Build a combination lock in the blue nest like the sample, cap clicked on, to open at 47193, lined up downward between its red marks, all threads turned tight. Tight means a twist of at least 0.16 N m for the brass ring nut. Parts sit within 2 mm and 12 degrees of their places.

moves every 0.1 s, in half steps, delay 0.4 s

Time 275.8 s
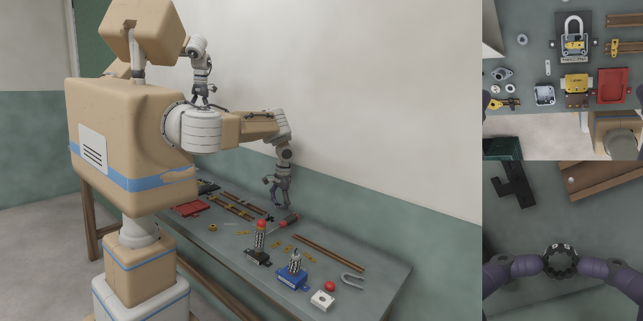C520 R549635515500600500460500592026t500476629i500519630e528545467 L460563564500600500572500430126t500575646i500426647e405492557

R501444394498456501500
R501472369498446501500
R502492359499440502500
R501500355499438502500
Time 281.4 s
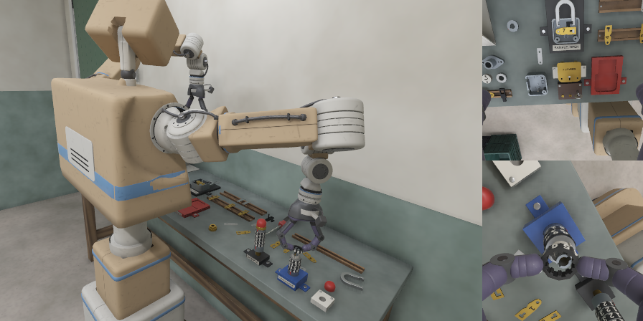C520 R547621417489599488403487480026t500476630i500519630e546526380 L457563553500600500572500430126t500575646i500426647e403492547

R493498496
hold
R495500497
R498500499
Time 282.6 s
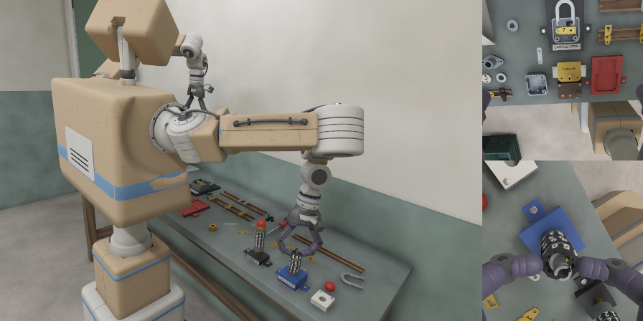C520 R547624416489598487403486480026t500476630i500519630e546529380 L457563553500600500572500430126t500575646i500426647e403492547

R494500500517504473500
R496500499507504488500
Ri500495499
hold
hold
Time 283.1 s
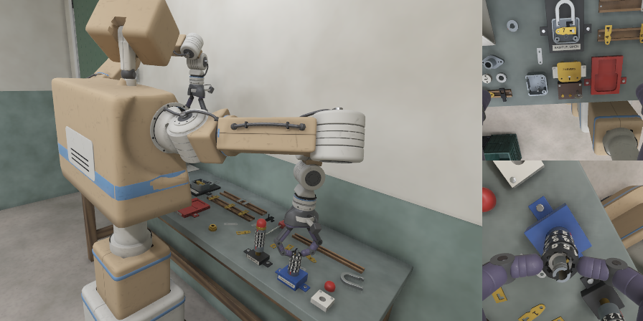C520 R547624416501600494402500481026t500476630i500519630e544531373 L457563553500600500572500430126t500575646i500426647e403492547

hold
hold
hold
Rt500502500i500497499
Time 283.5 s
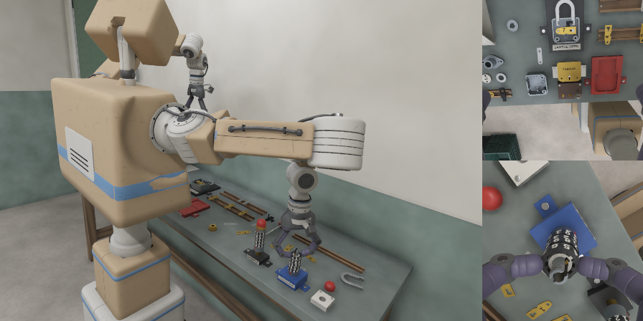C520 R547625416506600497402505482026t500476630i500519630e544532371 L457563553500600500572500430126t500575646i500426647e403492547

Rt500499500i500499500
Rt500498500i500502500
Rt500496500i500504500
hold
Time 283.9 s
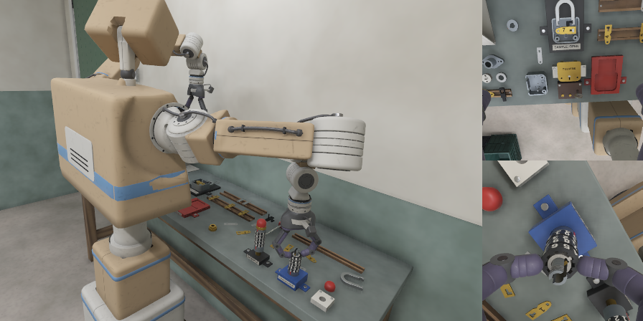C520 R547625416506600497402505483026t500476630i500519630e544532371 L457563553500600500572500430126t500575646i500426647e403492547

Rt500499500i500504500
Rt500502500i500503500
hold
hold
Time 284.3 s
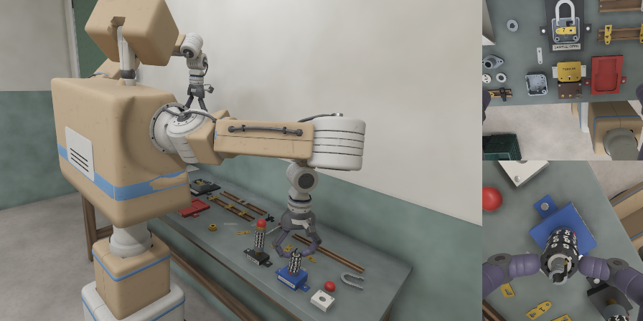C520 R547625416506600497402505482030t500474630i500521631e544532371 L457563553500600500572500430126t500575646i500426647e403492547

hold
hold
hold
R496476501t500501500
R497450503
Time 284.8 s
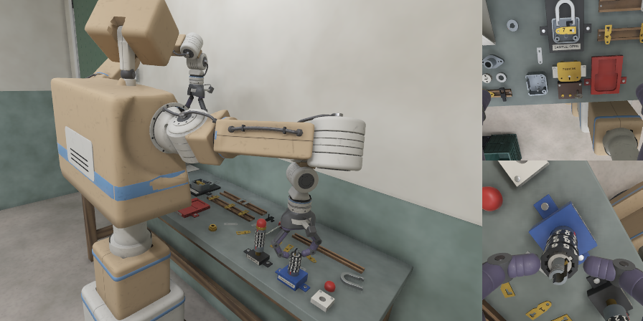C520 R547625416506600497402505482034t500474630i500525631e544532371 L457563553500600500572500430126t500575646i500426647e403492547

R495428514500504500500
R492418533500508500500
R488438572502516499500
R483468606502526501500
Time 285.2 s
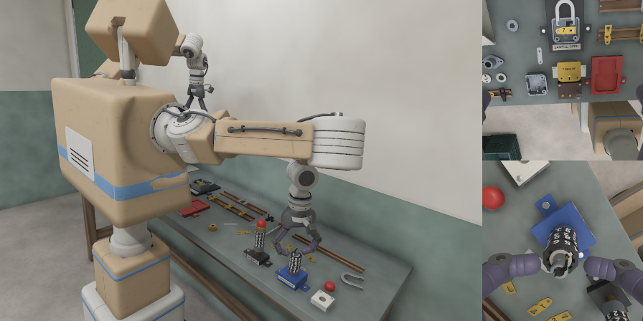C520 R547622416506600497402505483033t500475630i500525631e543532370 L457563553500600500572500430126t500575646i500426647e403492547

R481488623504530501500
R479496630504530501500
R478500626506530500500
R480500625506532500500
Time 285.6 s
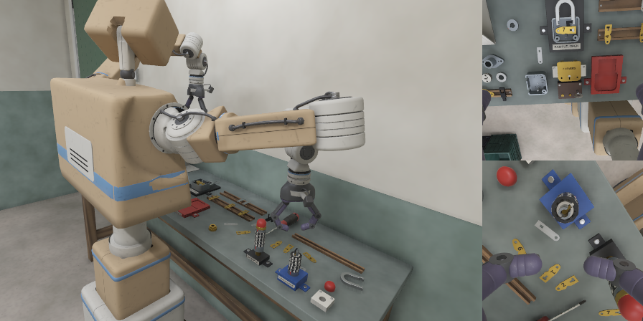C520 R546609427506600498401506491033t500475630i500525631e544524376 L457562553500600500572500430126t500575646i500426647e403492547

R480498627506532500500
R480498627506530500500
R481498629508530500500e463504611
R480500627508532500500
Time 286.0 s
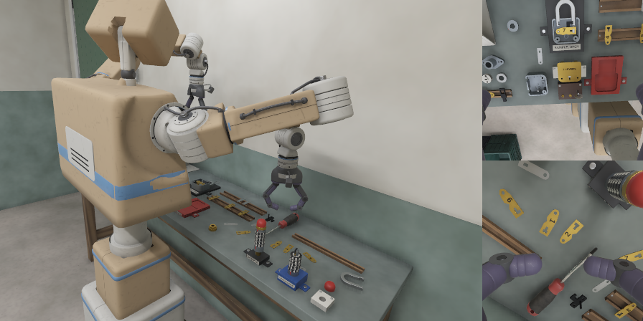C520 R542608455505600499401505514033t500475630i500525631e547517404 L457563553500600500572500430126t500575646i500426647e403492547

R482500627506532500500
R483498623506530500500
R484498612506526500500
R488498594506524498500
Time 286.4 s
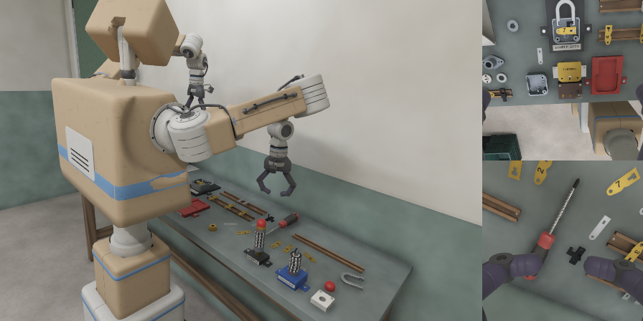C520 R538608482505600501407504537033t500475630i500525631e541518429 L457563553500600500572500430126t500575646i500426647e403492547

R493498568504518499500
R497496544504512499500
R501498518
hold
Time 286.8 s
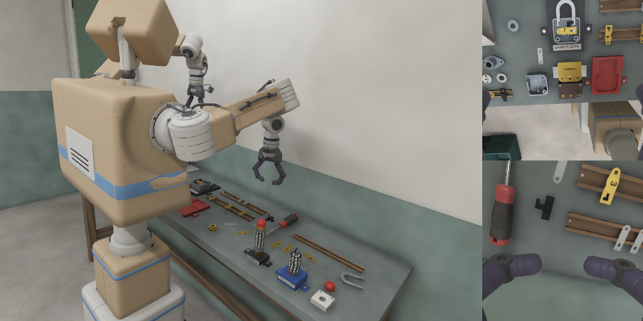C520 R534609508504600503417501555033t500475630i500525631e528522451 L457563554500600500572500430126t500575646i500426647e403492547

R501498496
hold
hold
B501506500
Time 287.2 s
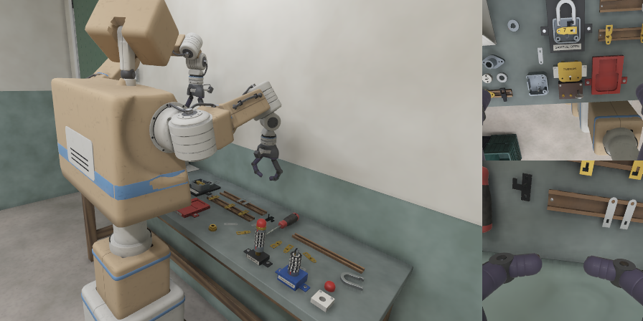C520 R533609517504600504421501562033t500475630i500525631e517527461 L456563554500600500572500430126t500575646i500426647e403492547

B502516500
B503527500
B505537500
B506547500
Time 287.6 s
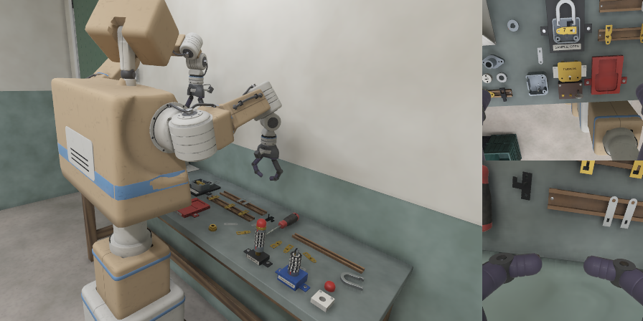C520 R533609517504600505421501561033t500475630i500525631e517527461 L456563554500600500572500430126t500575646i500426647e402492547

B507555500
B507560501
R498496494 B508565501
B509567501
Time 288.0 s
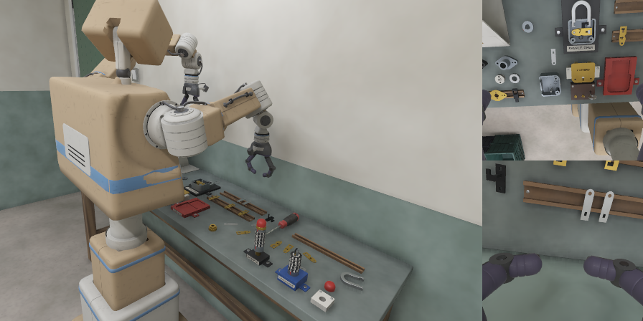C520 R526609527504600505421500561033t500475630i500525631e510527470 L449562563500600500572500430126t500575646i500426647e396492555

B509566500
B508565500
B507560501
B507556501
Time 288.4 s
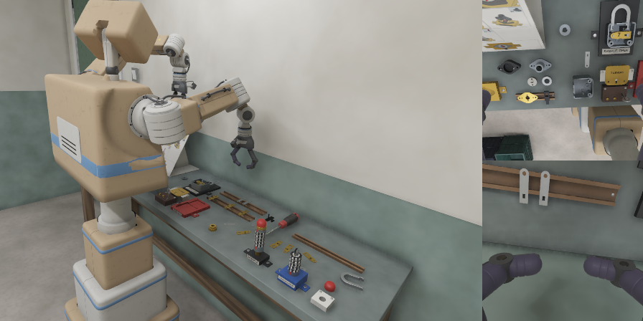C520 R509609548504600505421501561033t500475630i500525631e495527489 L432563584500600500572500430126t500575646i500426647e380492575

B506548500
B505537500
B504529500
B502517500
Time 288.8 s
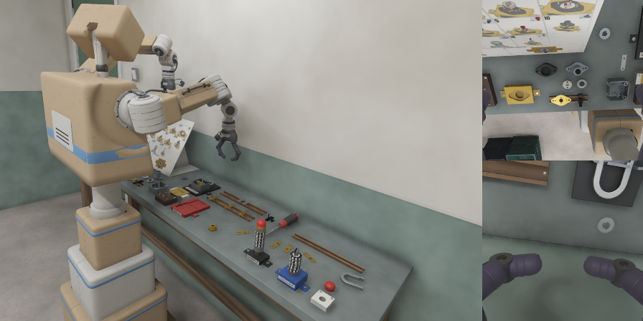C520 R492609569504600505421501561033t500475630i500525631e478527511 L414563606500600500572500430126t500575646i500426647e363492596

hold
hold
hold
hold
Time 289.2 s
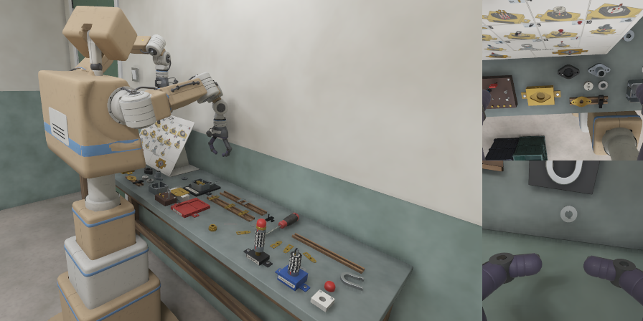C520 R482609581505600505421501561033t500475630i500525631e467527524 L405563618500600500572500430126t500575646i500426647e352492610

hold
hold
hold
hold
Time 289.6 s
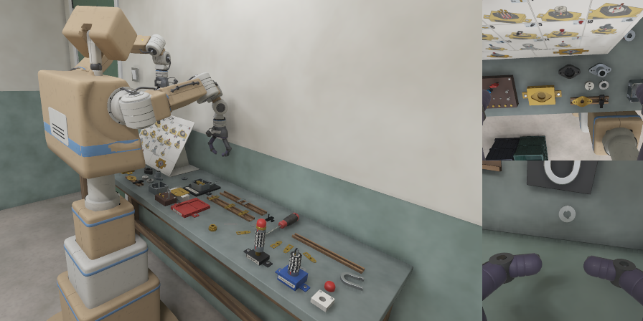C520 R482609581504600505421500561033t500475630i500525631e466527525 L405562617500600500572500430126t500575646i500426647e351492611

R497514497
R495536497
R496556499
R496568501
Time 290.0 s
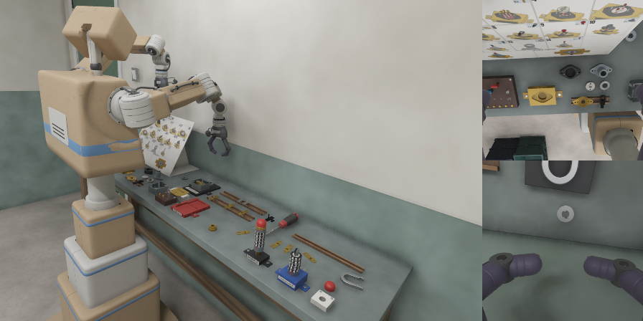C520 R482609581504600505421501561033t500475630i500525631e466527526 L405563618500600500572500430126t500575646i500426647e351492611

R494574500
R494570500502500499500
R496554499
R496536499
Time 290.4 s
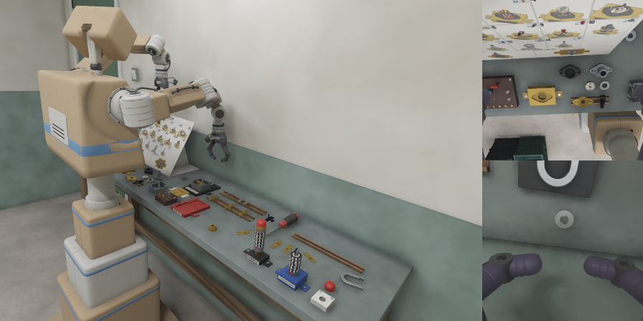C520 R482618582504600504421501561033t500475630i500525631e465531527 L405563618500600500572500430126t500575646i500426647e351492611

R497518497
hold
hold
hold
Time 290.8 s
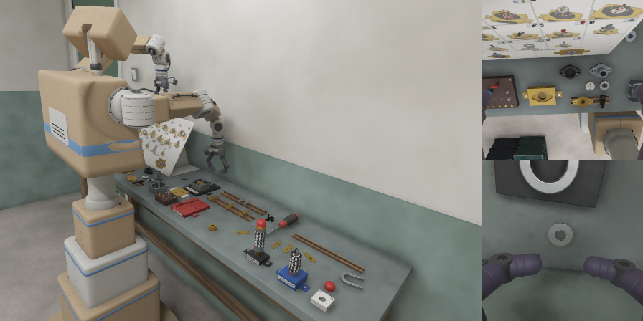C520 R481632583504600505421500561033t500475630i500525631e463542529 L405563618500600500572500430126t500575646i500426647e351492611

hold
hold
hold
R499496490
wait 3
